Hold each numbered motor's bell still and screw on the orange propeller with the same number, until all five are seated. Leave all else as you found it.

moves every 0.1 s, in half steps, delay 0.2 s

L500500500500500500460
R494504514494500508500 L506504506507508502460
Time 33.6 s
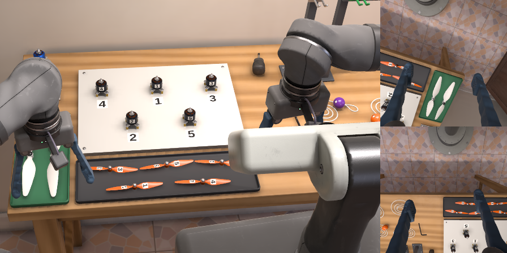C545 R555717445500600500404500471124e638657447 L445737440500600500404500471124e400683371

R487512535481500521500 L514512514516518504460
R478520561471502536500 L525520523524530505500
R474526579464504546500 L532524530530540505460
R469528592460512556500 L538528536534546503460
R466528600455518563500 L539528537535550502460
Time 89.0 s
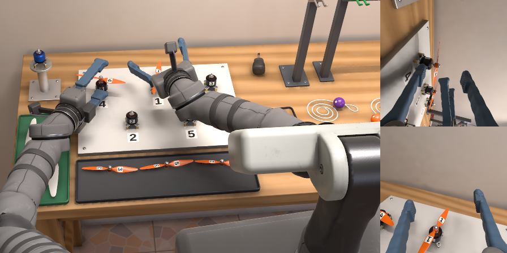C545 R490749558468525591588474539124e563706439 L458754540533514593505401513076e435724398

R410512425499486499500 L504498507
R372502409500480500500
R360498408499478501500
R395500435
R447496471 L503498506
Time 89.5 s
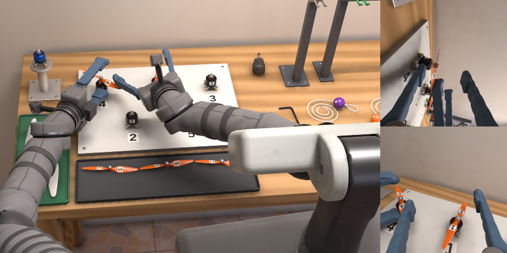C545 R478753548462526589585473544124e561706438 L458753540532515593505401514076e435723399

R511478523501502501500 L484498513
R556460560506510503500 L466498517
R591464582506514503500 L462500512
R609482583501516501500 L476502501
R608504571500516500500 L509502489
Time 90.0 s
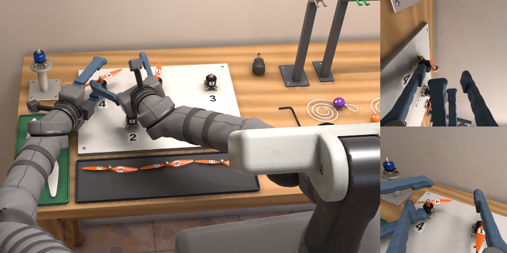C545 R471749546459524588584474547124e556705436 L455754542533515593505401515076e436721400

R594516554499514499500 L533502482
R561530525497510497500 L537498492
R524536499496502499500 L528496503
R465528459496494499500
R415514427499486499500
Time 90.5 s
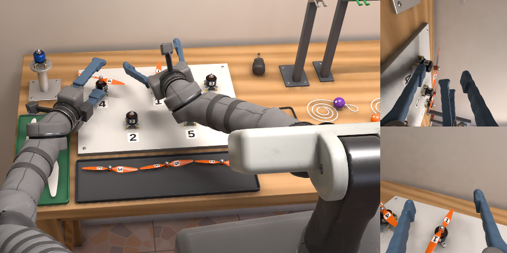C545 R489750557467525591588474539124e563706439 L458754540533514593505401514076e436723398

R371502408500480500500
R358498409500478500500
R392496435
R447496471 L500498506
R512478521501502501500 L481498512
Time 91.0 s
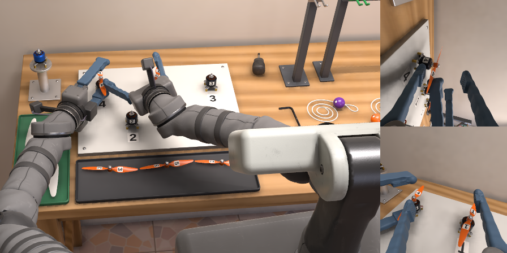C545 R469753543458526587583474549124e555707434 L459754540532515593505401514076e435723399

R556462560504510504500 L463498517
R590464580504514504500 L462500512
R609482583501518501500 L477502500
R608502571500516500500 L509502489
R594516554499514499500 L531502483
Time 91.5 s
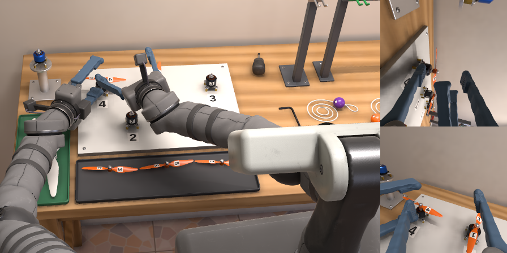C545 R473748547460524588585474546124e556705435 L454754542533515593505401514076e436721400

R562530526497508497500 L537498492
R524538499497502497500 L528496503
R465528459497494497500e508506503
R413512425499486499500e496498499
R374500408500480500500
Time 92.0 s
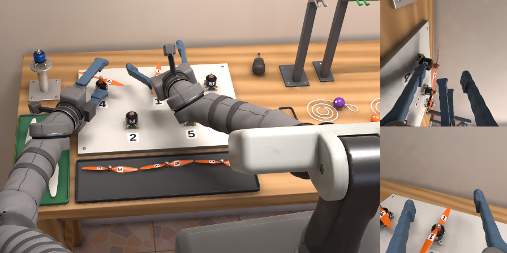C545 R489752556467526591588474540124e563707439 L459754540532515593505401514076e435723398

R360498408500480500500
R392500435500484500500
R447496471500492500500 L498498507
R511478523501502501500 L481498512
R556460560504510504500 L462498518
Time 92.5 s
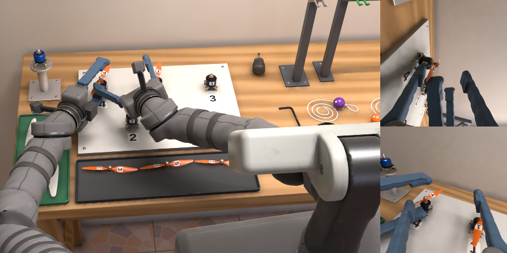C545 R466753540456526586583474550124e553706433 L459754540532515593505401514076e435723399

R590464580503516503500 L460500514
R609482583501518501500 L476502501
R608504571500516500500 L509502489
R594518554499514499500 L531502483
R562530526497508497500 L537498492
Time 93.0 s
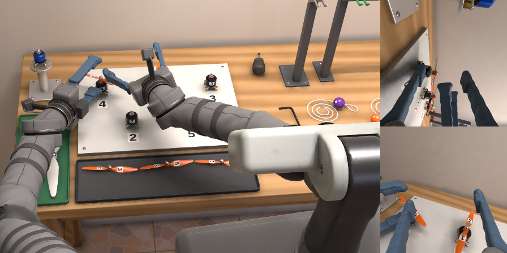C545 R477748551462524589586474543124e558704437 L454754542533515593505401514076e436721401

R523536497497502497500 L530496502
R465528459497494497500 L515496507
R413514425499486499500
R372502409500480500500
R358496409500478500500 L503496506
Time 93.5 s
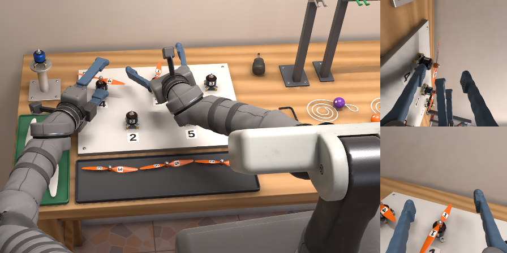C545 R488753555467526591588473540124e563706439 L459754540532515593505401514076e436723398

R392496435
R447494471 L498496507
R512480521503502503500 L481498512
R556462560504510504500 L462498518
R590466580504514504500 L462500512
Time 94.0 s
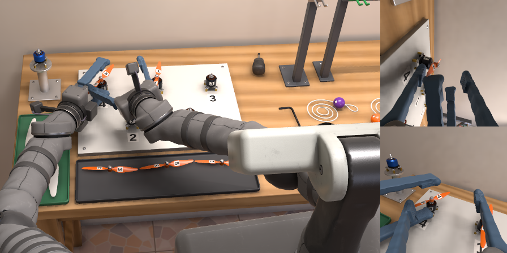C545 R465752540457526586583473550124e553707433 L459754540532515593505401514076e435723399

R609482583501516501500 L477500500
R609502572500516500500 L509502489
R594516554497514500500 L531502483
R561530525496508499500 L537498492
R523538497 L528496503
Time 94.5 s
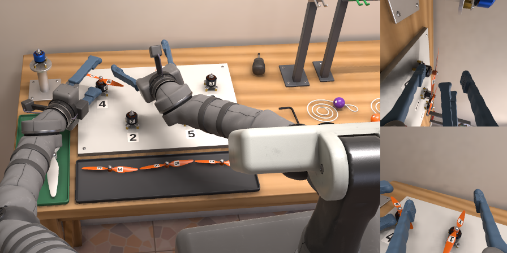C545 R482748554464524590587474542124e560705438 L454754541533515593505401514076e436722400

R467530460497494497500e507506502
R413512425499486499500
R372500409499480499500
R358498409500480500500 L503498506
R392498435500484500500
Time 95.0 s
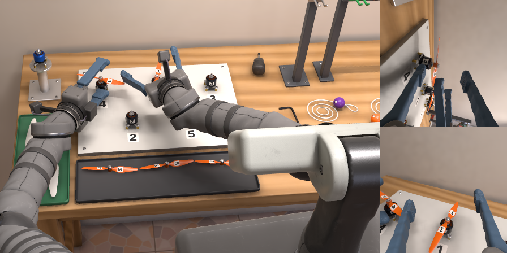C545 R484753552464526590587474542124e563706439 L459754540532515593505401514076e435723398

R447496471 L498498507
R514478523503502503500 L481498512
R554462559504510504500 L464498518
R590464580503516503500 L463500511
R609482583501518501500 L477502500
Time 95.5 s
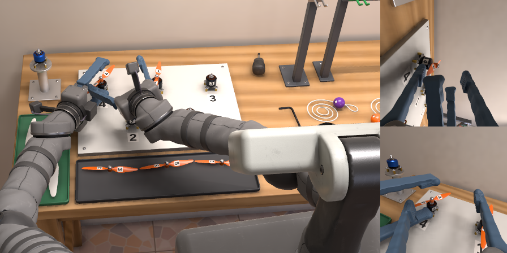C545 R467751542457525587583474549124e554705434 L457754541532515593505401514076e436722400

R611504571500516500500 L509502489
R594516554499514499500 L531502483
R563514533 L533500485
L520500492
hold
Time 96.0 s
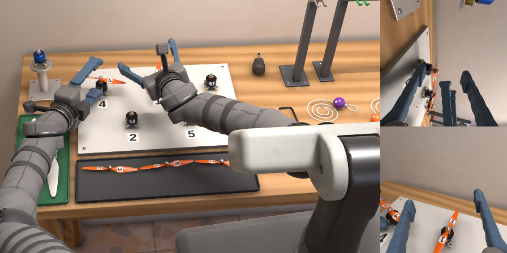C545 R486749556466524591588474540124e561705439 L456754541533514593505401514076e436723399

hold
hold
hold
R499516493499500499500 L506498506
R489530480497498497500 L508496511
R453526451497492497500 L508496511
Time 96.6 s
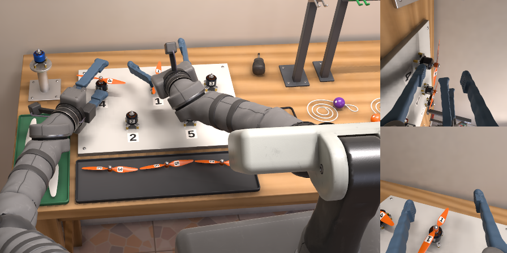C545 R490750558468525591589474538124e563705439 L458754539533514593505401513076e435724398

R410512425499484499500
R372500409500480500500
R358496409501478501500
R392496435
R448494472 L501498507
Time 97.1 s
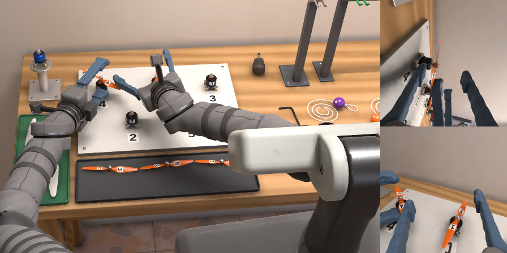C545 R478753548462526589585473545124e561707438 L458754540532515593505401514076e435723399

R512478521501502501500 L481498512
R556462560503510503500 L462498518
R590466580503514503500 L462500512
R609484583501516501500 L477502500
R609502572500516500500 L510502487
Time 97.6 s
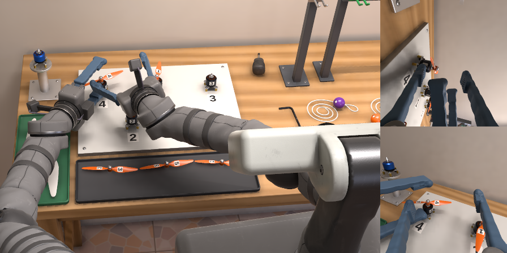C545 R469750544458525587584473548124e554706434 L456754541532515593505401514076e436722400

R594518554499514499500 L534502483
R561530525 L540498492
R523538497496502499500 L530496502
R467528460496494499500e510504504 L515496507
R415512427499486499500e496496499
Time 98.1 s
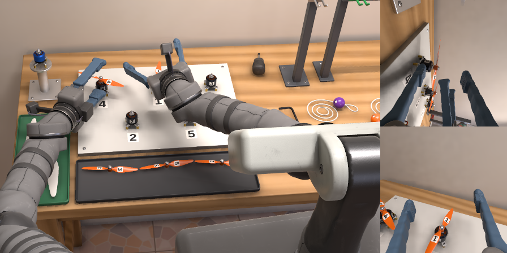C545 R488750557467525591588474539124e562706439 L457754540533514593505401514076e435723398

R372500409500480500500
R358498409500480500500 L503498506
R392498435500484500500
R447494471500492500500 L498498507
R512478521501502501500 L480498514
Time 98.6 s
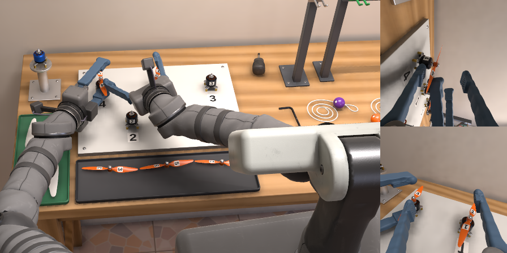C545 R472753544459526587584474547124e558706436 L459754540532515593505401514076e435723399

R554462559503510503500 L460498519
R590466580503516503500 L457500514
R609484583501518501500 L477502500
R611504571500516500500 L510502487
R594516554499512499500 L534502483
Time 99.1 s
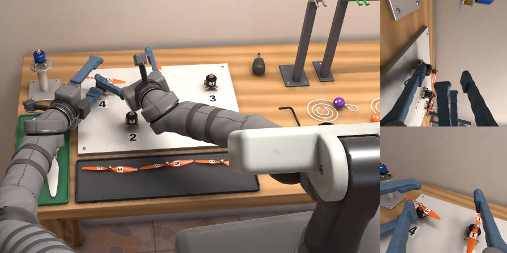C545 R475748549461524589586474545124e557704437 L454754542533515593505401514076e437722401

R561530525 L538498491
R523538497497502497500 L530496502
R465528459497494497500 L514496506
R415512427499486499500 L508498506
R372500409500482500500
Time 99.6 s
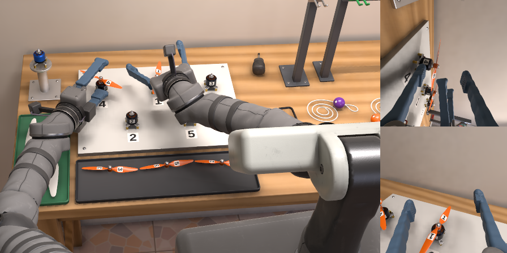C545 R489752557467525591588474539124e563706439 L458754540532514593505401514076e436724398

R358496409500480500500 L503498506
R392496435500484500500
R448494472500492500500 L500498506
R512478521503502503500 L481498512
R554462559504510504500 L462498518
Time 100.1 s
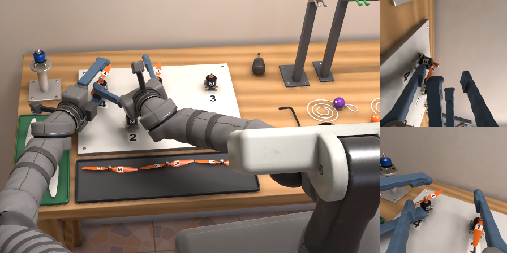C545 R466753541457526586583473550124e553707433 L459754540532515593505401514076e435723399

R590466580503514503500 L460500514
R609484583501518501500 L476502501
R608504571500516500500 L510502487
R593518552499514499500 L534502483
R562530526496508499500 L538498491
